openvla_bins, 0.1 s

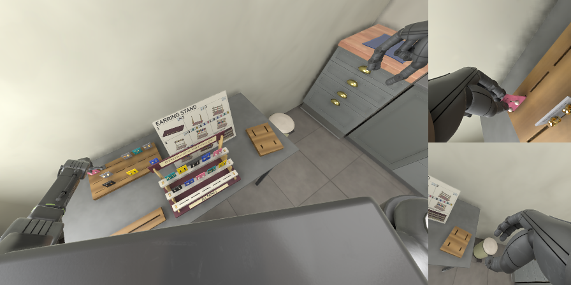R 352 -146 326, 0 51 86, -15 -85 50, 36, tips 13 15 104, 20 63 105, 5 63 105, -9 34 56, -18 32 50. L -608 138 772, -26 63 73, 52 74 -44, 0, tips 12 -35 105, 20 -45 106, 5 -46 105, -8 -33 53, -17 -33 48. Base. Camera 1576, 0 -51 -86

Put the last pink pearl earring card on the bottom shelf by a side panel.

128 128 128 128 128 128 114 128 128 128 128 128 128 128 128 128 128 128 128 128 128 128 128 125 122 128 128 128 1 128 128 128 128 128 128 128 128 128 128 128 128 128 128 128 128 128 128
